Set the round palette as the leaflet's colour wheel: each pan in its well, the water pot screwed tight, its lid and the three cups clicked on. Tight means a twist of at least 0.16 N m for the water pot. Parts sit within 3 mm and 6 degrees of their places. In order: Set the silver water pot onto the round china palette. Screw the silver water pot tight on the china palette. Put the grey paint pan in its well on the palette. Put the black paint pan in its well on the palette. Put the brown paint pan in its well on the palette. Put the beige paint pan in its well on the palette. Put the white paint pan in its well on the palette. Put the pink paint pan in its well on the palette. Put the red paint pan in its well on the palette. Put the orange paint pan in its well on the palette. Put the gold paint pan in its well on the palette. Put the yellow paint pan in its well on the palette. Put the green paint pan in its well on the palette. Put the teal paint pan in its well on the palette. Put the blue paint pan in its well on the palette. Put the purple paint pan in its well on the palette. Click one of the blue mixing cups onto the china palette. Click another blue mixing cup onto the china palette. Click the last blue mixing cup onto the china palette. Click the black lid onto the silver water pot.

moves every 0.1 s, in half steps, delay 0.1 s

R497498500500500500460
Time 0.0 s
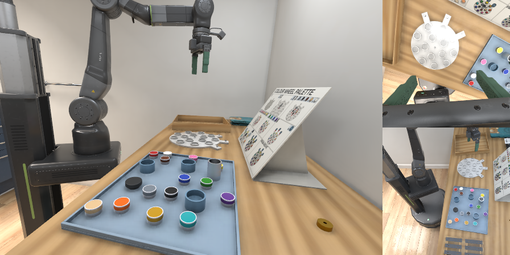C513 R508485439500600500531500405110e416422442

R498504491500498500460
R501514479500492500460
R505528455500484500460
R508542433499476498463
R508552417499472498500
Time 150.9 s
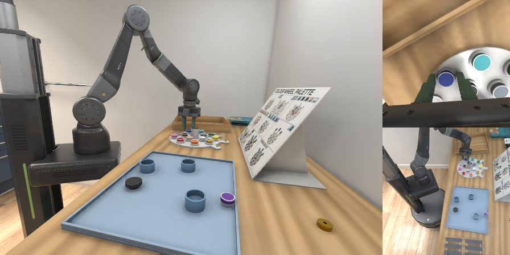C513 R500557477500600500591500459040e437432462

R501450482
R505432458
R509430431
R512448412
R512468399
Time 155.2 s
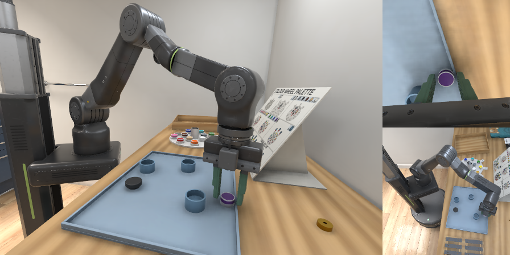C513 R522558334500600500590500456040e463459393

hold
hold
hold
R497496502
R497482502
R498466501
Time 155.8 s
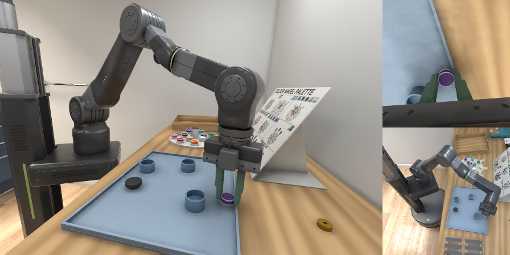C513 R522557334500600500590500456029e462458393

R498462501
R497468500
R497480500
hold
R498498501
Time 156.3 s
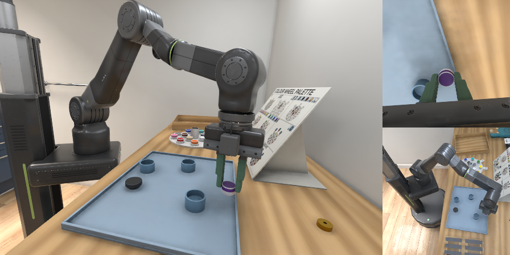C513 R522551334500600500590500456029e461456394

hold
R498496504
R494486515
R489476531
R481478563
R475486591
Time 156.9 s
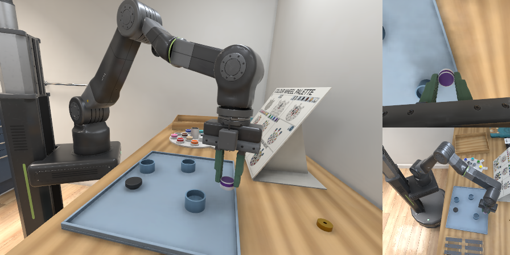C513 R521548339500600500590500456029e458451399

R472492606
R470496608
R470498608500502500500
R472498609
R472498609
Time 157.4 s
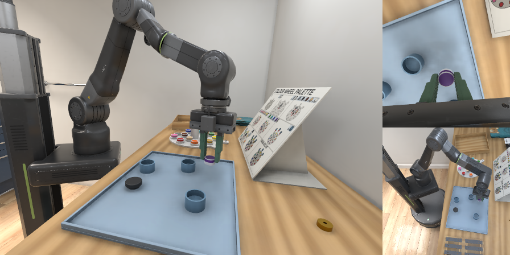C513 R513547369500600499590499455029e449438415

R470498608
R470498608
R472498609
R472498609
R472498609
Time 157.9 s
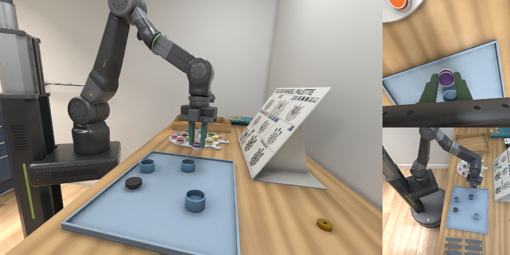C513 R506547395500600499590499455029e439431429

R470498608503502500500
R470498608
R473498608
R473498608
R470500608
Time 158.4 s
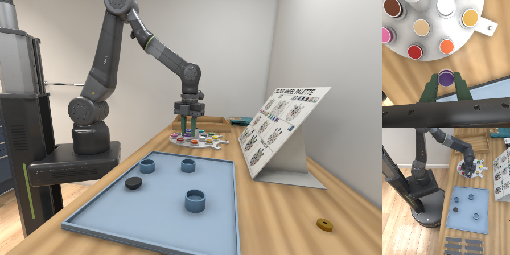C513 R498547424500600500589500455029e430426440

R472498609
R473498608
R472498606
R472502604501502502500
R476504598
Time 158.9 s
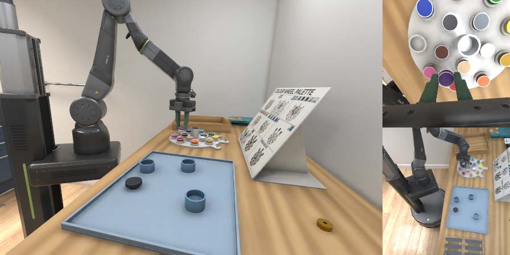C513 R490547455500600499589500454029e423425449

R481512576
R487518551502500499500
R494526525
R498530507
R500528500
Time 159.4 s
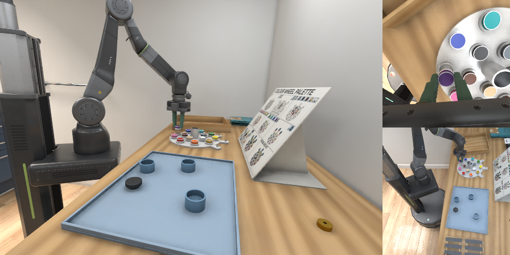C513 R487552467500600500589500454029e425426454

R499522498
R499516498
R500512500
R500508500
hold
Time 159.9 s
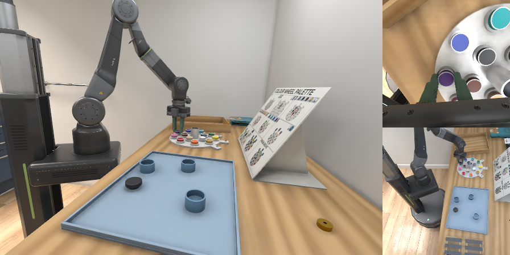C513 R487557467500600500589500454029e428427456

hold
R499500498500500500523
hold
hold
hold
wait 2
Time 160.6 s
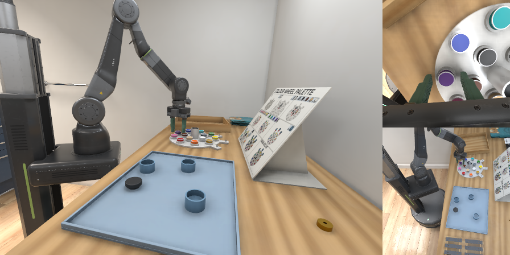C513 R487557467500600500589500454052e428427456

R500490497
R499474493
R502460473
R507452441
R510458413
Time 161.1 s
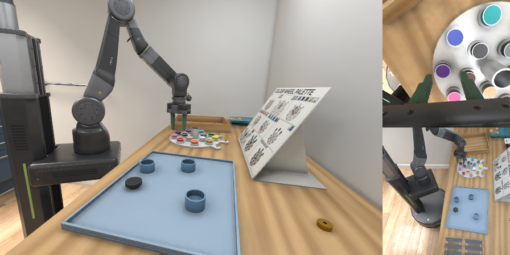C513 R488550461500600500589500454052e423425451

R510474400
R512488396
R512498393497498500500
R511502392
R511504392
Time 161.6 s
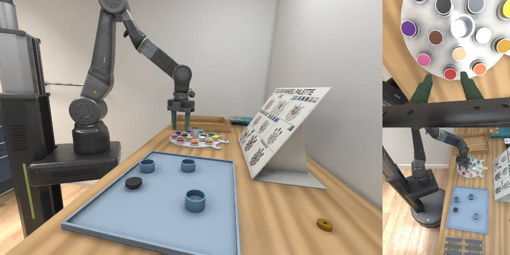C513 R491546433500600500589500455052e424424442

R511502392500498500500
R511502392
R511504392
R512504393
R512504393
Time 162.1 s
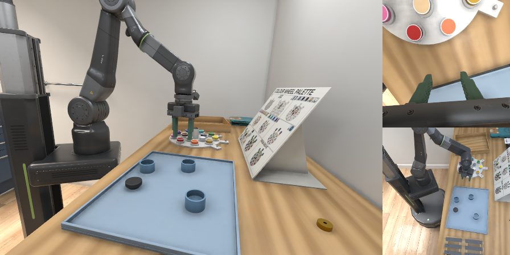C513 R495547405500600501589500455052e431427432

R511502394497498500500
R510502393
R510502393
R511502394
R512502393
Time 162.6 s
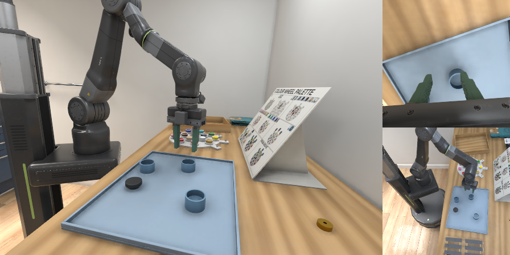C513 R499548376500600501590500456052e439432419

R511502394
R511502394498498501500
R509502396
R509502396
R510504400499500498500
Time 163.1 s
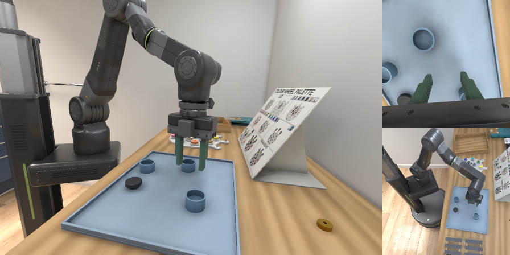C513 R503549345500600500590501457052e447441403

R510506410
R507510431
R503514459
R501512482
hold
